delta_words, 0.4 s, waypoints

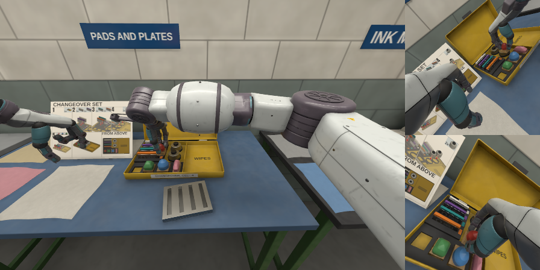R -189 339 508, 0 100 1, 2 -1 100, 25, tips 22 34 153, 30 79 155, 6 80 154. L -469 279 396, 0 100 1, -35 1 -94, 39, tips 21 -17 153, 21 -99 155, 8 -54 93. Base. Camera 1305, 0 48 88, 100 0 0

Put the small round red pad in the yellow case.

R left 105 down 12 near 32 ccw 2 close 15t501506499i500495499m500498499 L right 0 tipaway 0 open 1t500500500i500500500m500499500
